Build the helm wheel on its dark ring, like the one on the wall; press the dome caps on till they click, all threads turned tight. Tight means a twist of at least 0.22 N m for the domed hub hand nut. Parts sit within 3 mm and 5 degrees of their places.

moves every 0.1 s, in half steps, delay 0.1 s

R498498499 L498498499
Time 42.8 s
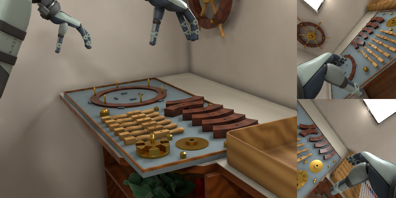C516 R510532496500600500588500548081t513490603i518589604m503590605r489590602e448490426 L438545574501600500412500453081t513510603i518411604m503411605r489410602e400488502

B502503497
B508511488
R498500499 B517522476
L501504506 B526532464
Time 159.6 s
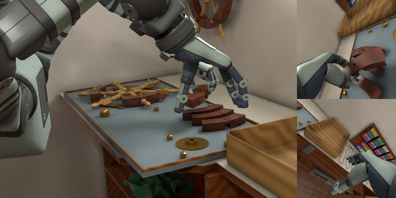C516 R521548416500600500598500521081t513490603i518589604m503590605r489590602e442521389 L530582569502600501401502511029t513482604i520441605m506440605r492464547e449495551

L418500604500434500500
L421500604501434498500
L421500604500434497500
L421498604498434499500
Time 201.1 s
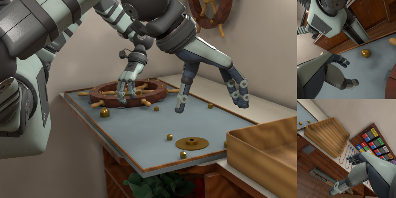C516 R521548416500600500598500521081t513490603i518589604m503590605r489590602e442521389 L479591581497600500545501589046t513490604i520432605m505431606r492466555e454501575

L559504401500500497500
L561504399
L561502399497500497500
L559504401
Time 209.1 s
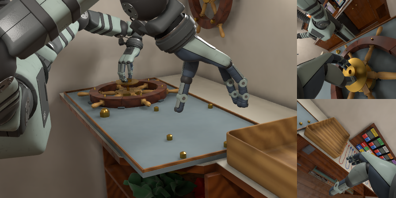C516 R521547416500600500598500521081t513490603i518589604m503590605r489590602e442521389 L472587642500600499546501589026t512481605i520443605m506442606r491464546e433526619

L498506499494500492500
L498508499
L497510497
L497508497
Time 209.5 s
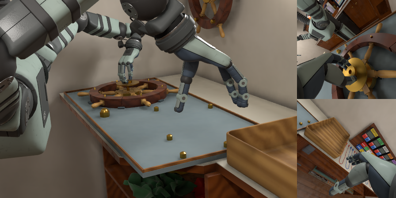C516 R521547416500600500598500521081t513490603i518589604m503590605r489590602e442521389 L472589642504600496546502589026t513481605i520443605m506443606r491464546e432527620

L497508497
L498508499
L498510499
L498510499
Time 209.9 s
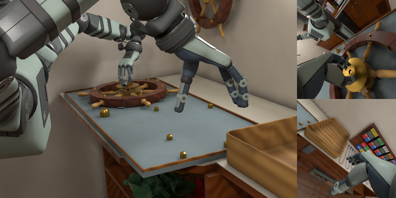C516 R521547416500600500598500521081t513490603i518589604m503590605r489590602e442521389 L472591642504600496546502589026t513481605i520443605m506443606r491464546e433528620

L497508497
L497508497
L498508499
L498510499
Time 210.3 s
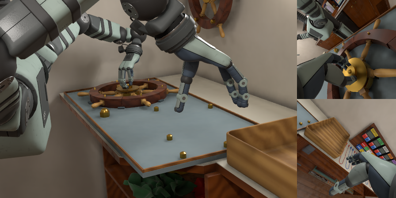C516 R521547416500600500598500521081t513490603i518589604m503590605r489590602e442521389 L472594642504600496546502589026t513481605i520443605m506443606r491464546e434529621

L498508499
hold
L498498499
hold
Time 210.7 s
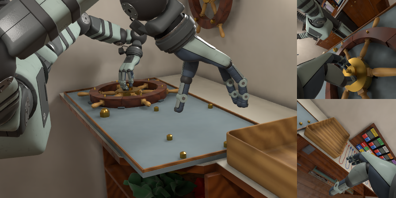C516 R521547416500600500598500521081t513490603i518589604m503590605r489590602e442521389 L472595642504600496545501589026t513481605i520443605m506443606r491464546e434530621

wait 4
L497500497t501489498i499506499m500505498
Lt500498500i500501500m500501500
Lt500501500i500499500m500499500
hold
L497498500t500501500i500499500m500499500
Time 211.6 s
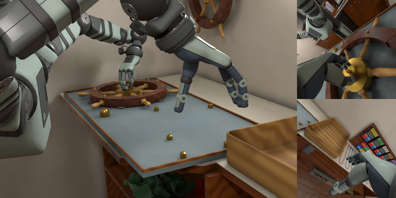C516 R521547416500600500598500521081t513490603i518589604m503590605r489590602e442521389 L472595642504600496546502589029t513483605i521441605m506441606r491464546e434530620

L497494500i500499500m500499500
L497484497t500504500i500496500m500495500
L502472491t500506499i500492500m500490499r500501504
L513464469t500505500i499493500m500492500
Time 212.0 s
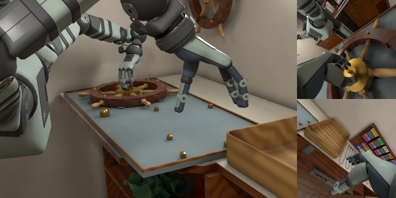C516 R521547416500600500598500521081t513490603i518589604m503590605r489590602e442521389 L472592642504600496546502589037t513486605i521437605m506437606r491464547e433528620

L527464442502500501500t499502500m500496500r500501504
L541478417503500503500r501501505
L551494399503500503500
L553506393r500501504
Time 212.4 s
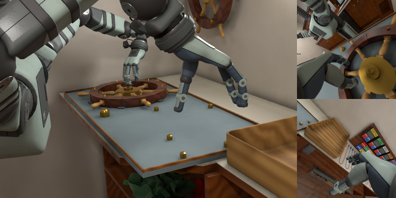C516 R521547416500600500598500521081t513490603i518589604m503590605r489590602e442521389 L481588626503600498546501589043t513488605i520433605m506433606r492466553e438519613

L553510390502500501500r500501502
L552510395500500503500
L550510396500500503500
L546518408502500501500
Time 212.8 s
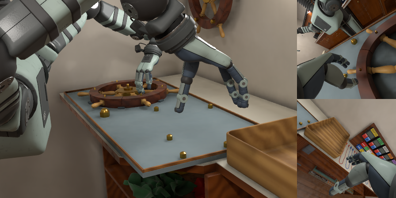C516 R521548416500600500598500521081t513490603i518589604m503590605r489590602e442521389 L492590604501600499546501589043t513488605i520433605m506433606r492466555e448515603

L538526423502500501500
L523530451
L508528478
L500518497
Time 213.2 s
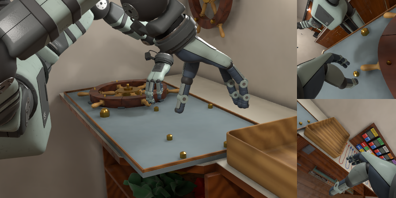C516 R521548415500600500598500521081t513490603i518589604m503590605r489590602e441521389 L498596592500600500545501589043t512488605i520433605m506433606r492466555e455516597

hold
hold
hold
hold
hold
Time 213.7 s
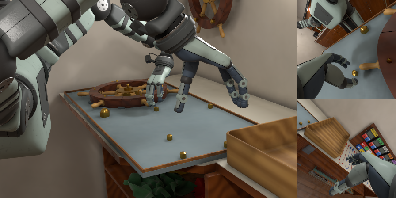C516 R521548416500600500598500521081t513490603i518589604m503590605r489590602e441521389 L498596593500600499545501589043t512488605i520433605m506433606r492466555e455516597

hold
L497500503
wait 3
L497504500t500496500i500503500m499504500
L497510500500498500500t500495500i500505500m499506500
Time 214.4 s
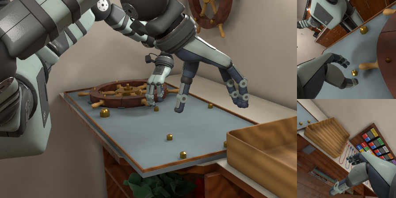C516 R521548416500600500598500521081t513490603i518589604m503590605r489590602e441521389 L498597593500600499545501589043t512488605i520433605m506433606r492466555e455516597

L497516500t500495500
L497520500t500495500i500505500m500506500
L497518500t500498500i500501500m500502500
L498514499t500492498i500504499m500504498r500500499
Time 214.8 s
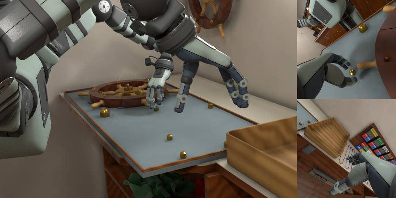C516 R521548416500600500598500521081t513490603i518589604m503590605r489590602e441521389 L498600593500600499545501589031t513482605i520439605m505440606r492466555e457518597

Lt500498500i500502500m500501500r500500501
Lt500495499i500503500m500503499r500499500
Lt500502501i500500501m500500501r500500501
hold
Lt500500501i500501500m500501500
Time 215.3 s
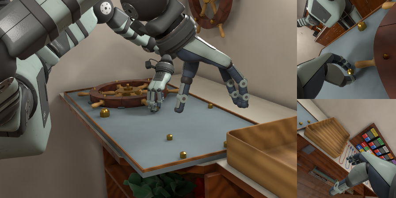C516 R521548416500600500598500521081t513490603i518589604m503590605r489590602e441521389 L498602593500600499545501589026t513480605i520441606m505442605r492466556e457518596

Lt500495500i500505500m500505500
Lt500494500i500507500
Lt500494500m500505500
Lt500495500i500507500m500505500
Lt500495500i500507500m500505500
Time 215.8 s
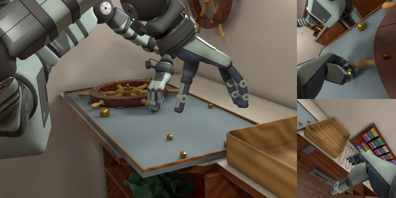C516 R521548416500600500598500521081t513490603i518589604m503590605r489590602e441521389 L498602593500600499545501589013t513473605i520448606m505448605r492466556e457518596

Li500507500m500505500
Lt500496499i500502499m500501499
Lt501491497i499503498m500502498r500500498
Lt501487495i499504497m500503497
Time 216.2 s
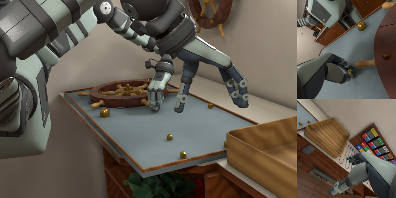C516 R521548416500600500598500521081t513490603i518589604m503590605r489590602e441521389 L498601593500600499545501589010t513473605i520451606m505449605r492466555e457518596

L497498500t501488496m500504498r500500497
L497488500i499506498m500506498
L496472502r500500498
L492452509i498507498r500500498
